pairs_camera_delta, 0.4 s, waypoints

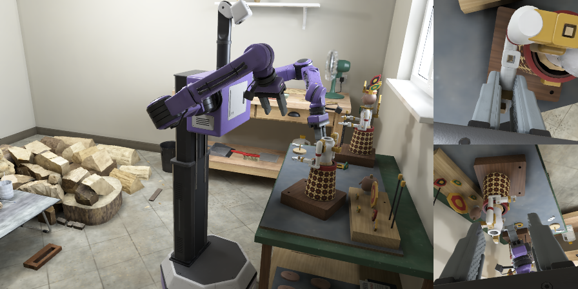R 197 -114 1157, 35 69 63, -79 -14 59, 50. L 449 -8 1486, 16 98 14, -67 21 -71, 16. Base. Camera 750, 3 -94 -34

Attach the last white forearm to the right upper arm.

L: position x=-2 y=+15 z=+6 rotation rx=+0.6 ry=+0.4 rz=+0.5 grip=-16 | base forward=+0 left=+0 turn_left=+0.0
